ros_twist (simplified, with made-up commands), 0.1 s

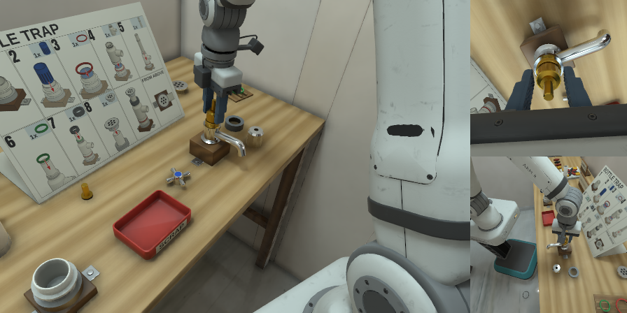R 556 -54 939, 0 0 -100, -100 -5 0, 36. Camera 51 268 1332, 59 -47 -65, -53 -84 12

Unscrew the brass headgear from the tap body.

twist: {linear: {x: 0.000, y: 0.000, z: 0.000}, angular: {x: 0.03, y: -0.02, z: -0.23}}
gripper: {position: 0.036}
